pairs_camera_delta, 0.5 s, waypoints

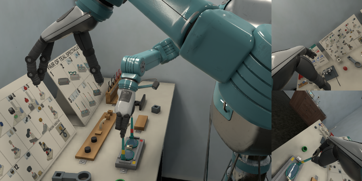R -41 135 846, -12 93 35, -23 32 -92, 0, tips 15 39 124, 18 55 126, 6 45 63. L -130 -26 510, -1 91 41, 100 2 -3, 96, tips 15 12 123, 21 -106 124, 4 -106 125. Base. Camera 1361, 1 -91 -41

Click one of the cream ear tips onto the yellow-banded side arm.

R: position x=+1 y=+3 z=+3 rotation rx=+0.4 ry=+0.2 rz=-0.3 thumb thumb_x=+3 thumb_y=+11 thumb_z=-4 index index_x=+1 index_y=-12 index_z=-5 middle middle_x=+0 middle_y=+0 middle_z=+1 | L: position x=-1 y=+0 z=+0 | base forward=+0 left=+0 turn_left=+0.0
